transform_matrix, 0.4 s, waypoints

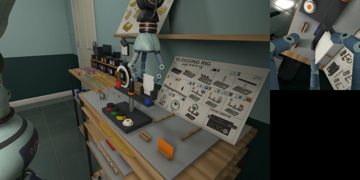R 478 -37 1053, -4 -1 -100, 96 29 -4, 65, tips 0 -40 147, 36 20 147, -36 20 147. Base. Camera 281 -512 1195, 30 89 -35, 95 -32 1
matrix: -0.293 0.955 -0.039 0.478 0.956 0.293 -0.007 -0.037 0.004 -0.040 -0.999 1.053; gripper: 0.065; thumb: 0.000 -0.040 0.147; index: 0.036 0.020 0.147; middle: -0.036 0.020 0.147
base: 0.000 0.000 0.000

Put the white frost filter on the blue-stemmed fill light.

matrix: -0.294 0.955 -0.038 0.478 0.956 0.293 -0.007 -0.037 0.004 -0.039 -0.999 1.044; gripper: 0.051; thumb: 0.000 -0.040 0.146; index: 0.025 0.019 0.145; middle: -0.024 0.018 0.145
